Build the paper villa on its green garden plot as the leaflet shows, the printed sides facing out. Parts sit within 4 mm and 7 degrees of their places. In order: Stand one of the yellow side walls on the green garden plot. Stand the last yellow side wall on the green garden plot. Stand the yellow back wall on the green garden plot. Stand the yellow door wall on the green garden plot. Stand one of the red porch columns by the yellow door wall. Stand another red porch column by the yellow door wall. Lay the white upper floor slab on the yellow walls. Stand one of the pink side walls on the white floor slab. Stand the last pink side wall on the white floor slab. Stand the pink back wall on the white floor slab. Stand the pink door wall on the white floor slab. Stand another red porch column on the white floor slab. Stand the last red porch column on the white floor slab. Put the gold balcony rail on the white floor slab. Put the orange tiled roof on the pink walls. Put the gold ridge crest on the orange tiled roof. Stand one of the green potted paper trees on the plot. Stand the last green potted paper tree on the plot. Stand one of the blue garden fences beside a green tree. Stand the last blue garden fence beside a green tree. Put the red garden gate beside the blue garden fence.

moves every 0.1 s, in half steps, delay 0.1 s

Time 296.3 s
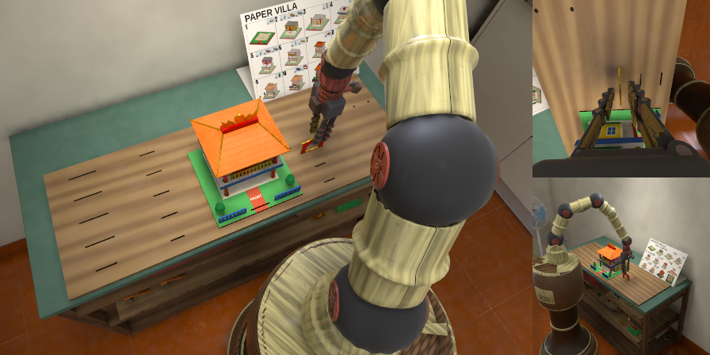C562 R553719405500600498543498410028e551561347

R499540496
R501528496
R501512498
hold
hold
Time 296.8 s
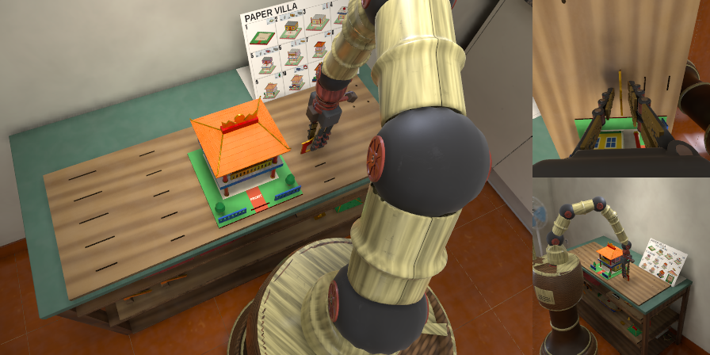C562 R553727405500600499543499410028e551567352

hold
hold
R499496498500500500472
hold
hold
hold
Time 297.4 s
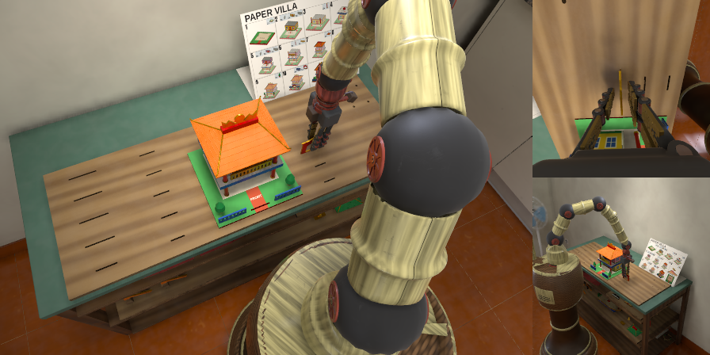C562 R553727405500600499543499410028e551567352

hold
hold
hold
hold
hold
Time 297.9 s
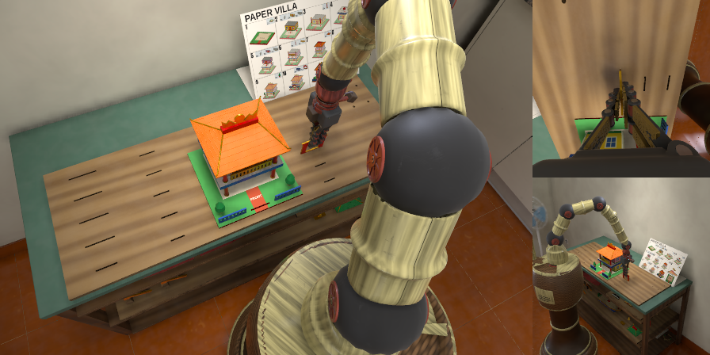C562 R553727405500600499543499410003e551567352

hold
hold
hold
R501486498
R501474496
R506466486
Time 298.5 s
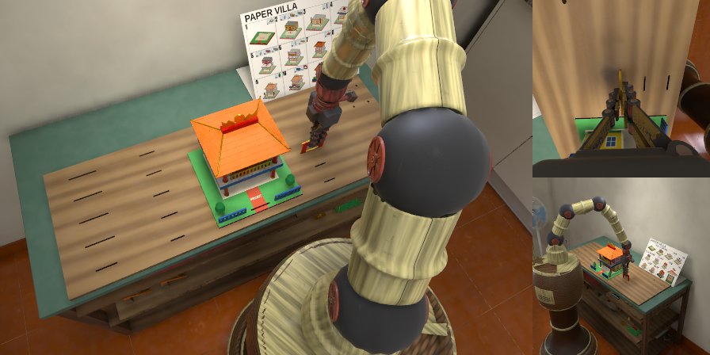C562 R553726405500600499543499410003e551567351

R512466469
R517462445
R516458427
R504458413
R488464410
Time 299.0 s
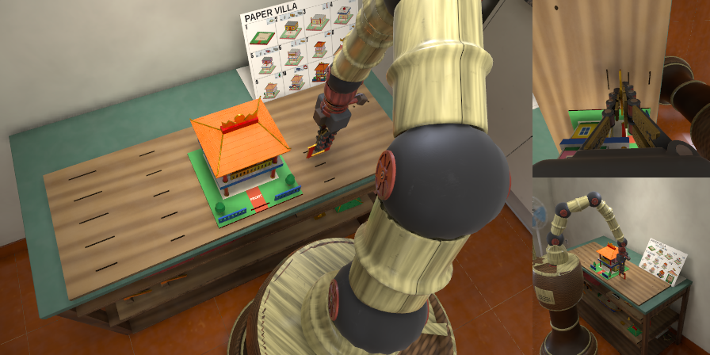C562 R556718396500600500543500410003e553558343

R467472410
R451480410
R432488412
R420494413
R414496415
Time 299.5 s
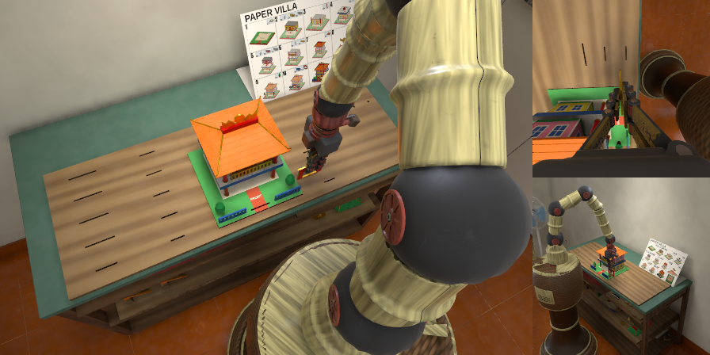C562 R545712372501600500543499410003e547547330

R412498415
R412502420
R411508430
R417516452
R428524475
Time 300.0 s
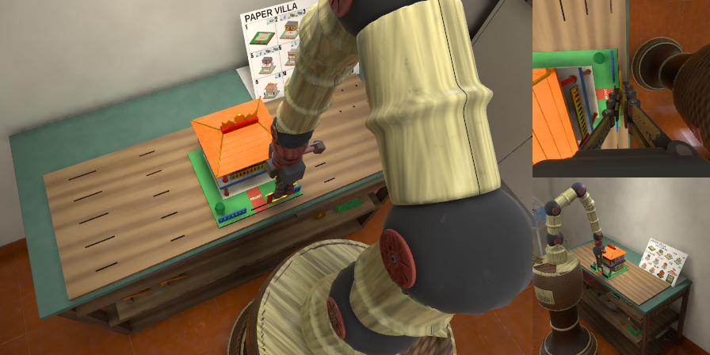C562 R523713353502600500543499410003e534545322

R445530504
R462532520
R480528518
R494522508
R502512499
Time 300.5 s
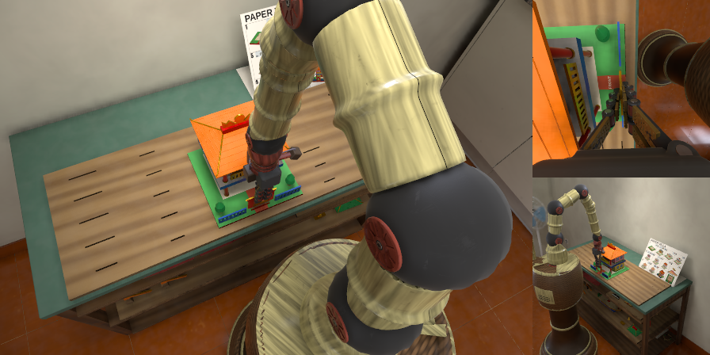C562 R512721354501600499543498410003e524551326

hold
hold
hold
hold
hold
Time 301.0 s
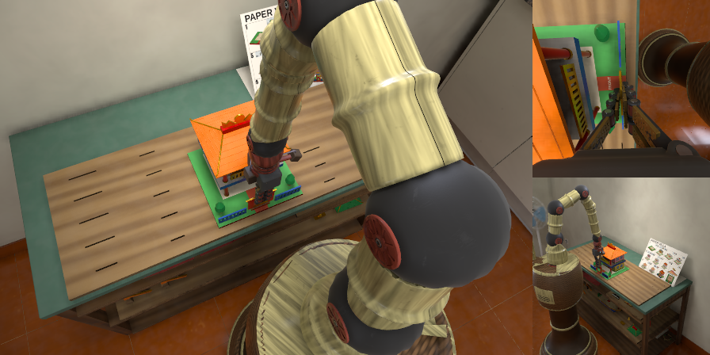C562 R512722354500600499543499410003e524552327

R501498498
hold
R503502497
R501502498
R501504498
R499506498
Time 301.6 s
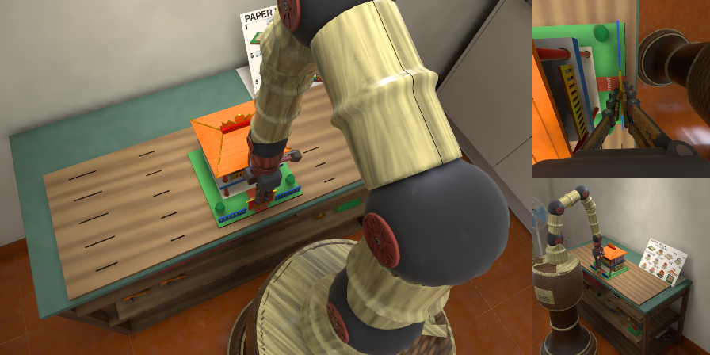C562 R512723354500600499543499410003e524553328

R501508498
R501508498
R501508498
R499508498
hold
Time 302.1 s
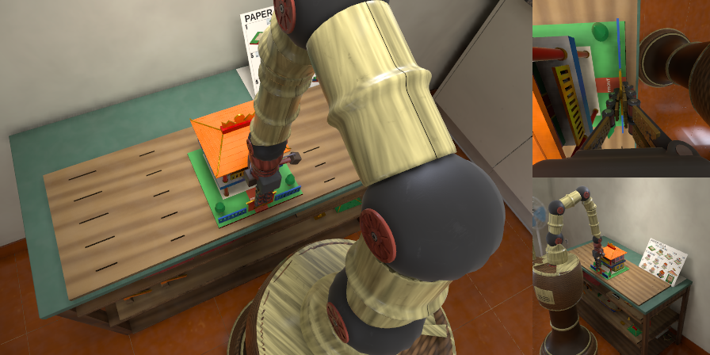C562 R512726354500600499543499410003e523555329

hold
R501500498500500500516
hold
hold
hold
hold
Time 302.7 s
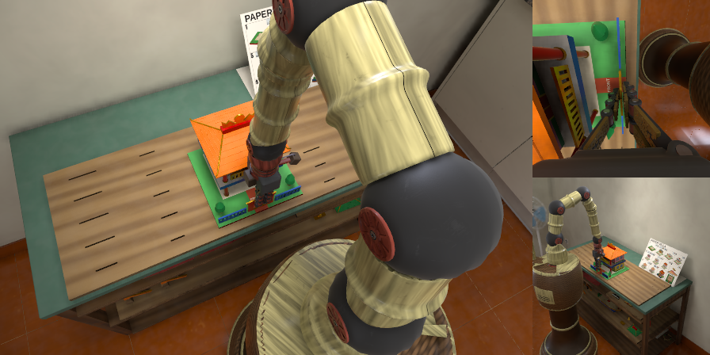C562 R512726354501600499543499410010e523556330

hold
hold
hold
hold
hold
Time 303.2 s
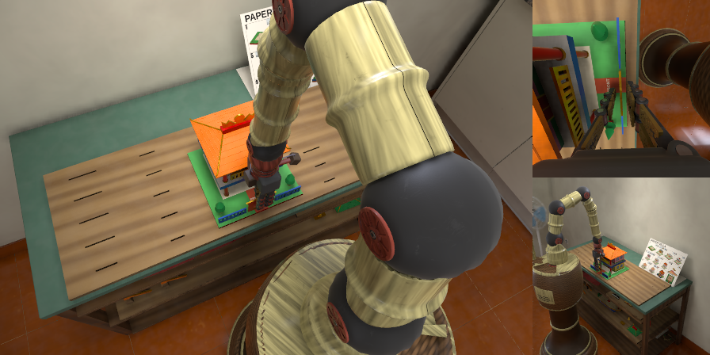C562 R512726354501600499543499410022e523556330

hold
R499484498500500500538
R499470498
R502452499
R503446495
R506444486
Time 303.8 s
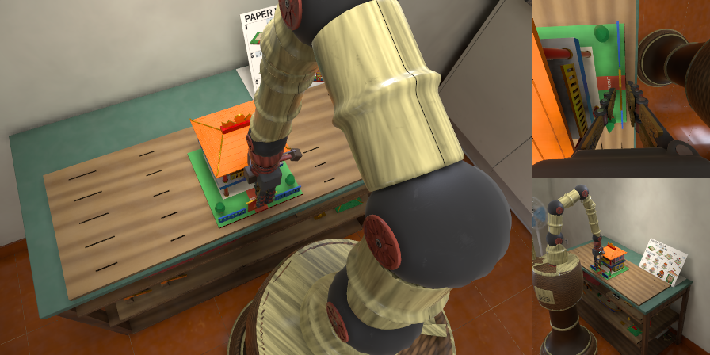C562 R512720354501600499543499410022e524552327

R514446469
R522434454
R525420445
R528414440
R527418442
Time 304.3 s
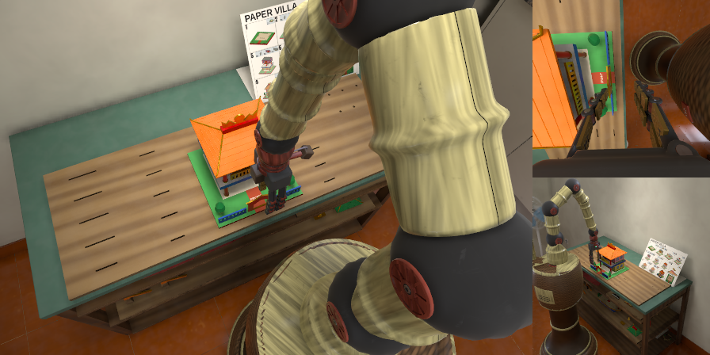C562 R517704344500600499543499410058e531539312

R523430451
R518444463
R514462475
R508476485
R503488491
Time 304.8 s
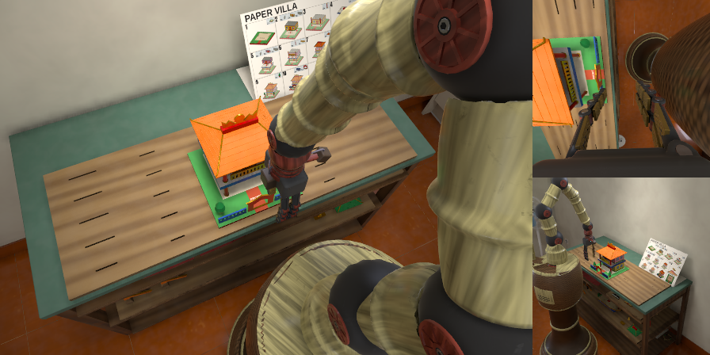C562 R521690335500600499543499410060e539528291

R503494497
hold
hold
hold
hold
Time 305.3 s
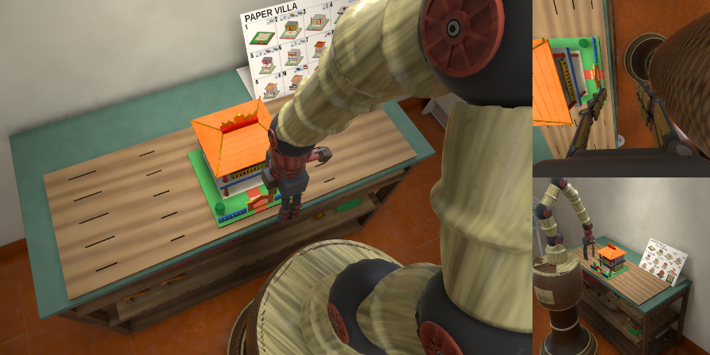C562 R522689334501600499543499410060e540527290

hold
R502498499
hold
hold
hold
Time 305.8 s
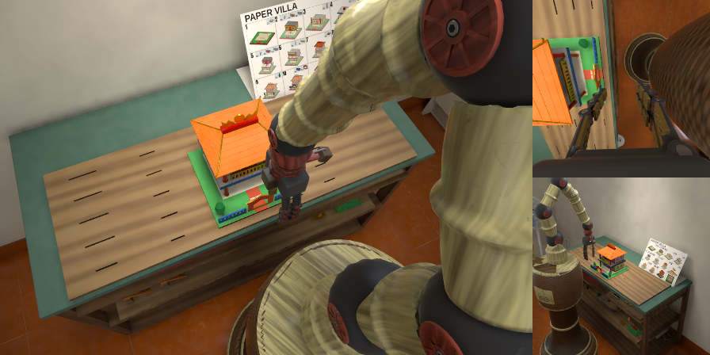C562 R522689334501600499543499410060e540527290

done
